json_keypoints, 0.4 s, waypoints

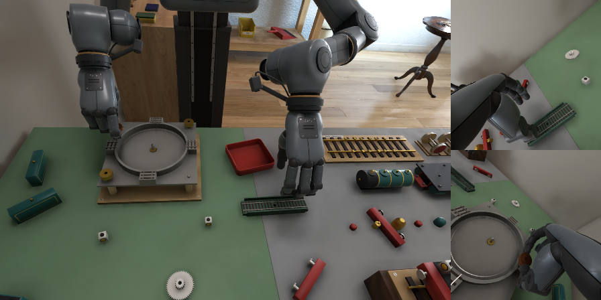R 436 -256 108, 0 0 -100, 100 3 0, 9, tips 17 28 108, 25 62 109, 6 45 64, -13 42 57. L 613 96 117, 1 1 -100, -100 8 -1, 54, tips 16 -11 124, 27 -81 125, 6 -82 125, -16 -82 121. Base. Camera 903 -113 510, -68 18 -71, 17 98 9
{"right": {"points": [435.9, -256.1, 227.7, 421.1, -256.2, 107.7, 450.6, -255.4, 107.7], "thumb": [16.6, 27.6, 107.7], "index": [25.3, 62.3, 108.8], "middle": [5.6, 45.0, 63.7], "ring": [-13.5, 42.1, 56.7]}, "left": {"points": [611.8, 95.0, 236.7, 575.6, 98.8, 116.4, 649.6, 92.7, 116.9], "thumb": [16.4, -11.0, 123.9], "index": [26.7, -81.4, 124.7], "middle": [5.6, -82.1, 125.0], "ring": [-15.8, -82.4, 121.2]}, "base": [0.0, 0.0, 0.000]}

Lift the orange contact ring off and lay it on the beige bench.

{"right": {"points": [414.6, -331.1, 222.4, 404.6, -331.3, 102.4, 424.6, -330.8, 102.4], "thumb": [18.1, 30.9, 105.4], "index": [24.4, 56.4, 106.2], "middle": [5.6, 45.1, 63.7], "ring": [-13.2, 41.3, 57.1]}, "left": {"points": [611.8, 95.0, 236.6, 575.5, 98.9, 116.3, 649.9, 92.8, 116.8], "thumb": [16.5, -10.7, 123.9], "index": [27.0, -81.6, 124.8], "middle": [5.6, -82.2, 124.9], "ring": [-15.9, -82.6, 121.3]}}
